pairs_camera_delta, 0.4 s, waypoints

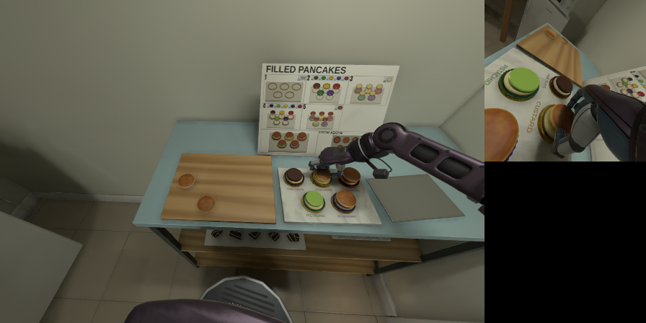R 256 40 570, 0 63 78, -94 -27 22, 25, tips 13 14 90, 13 65 91, 5 38 53, -8 36 47, -18 35 43. Base. Camera 507, 0 -63 -77

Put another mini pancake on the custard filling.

grip=+1 thumb thumb_x=+0 thumb_y=-2 thumb_z=+0 index index_x=+0 index_y=+1 index_z=+0 middle middle_x=+0 middle_y=+0 middle_z=+0 ring ring_x=+0 ring_y=+0 ring_z=+0 little little_x=+0 little_y=+0 little_z=+0 | base forward=+0 left=+0 turn_left=+0.0
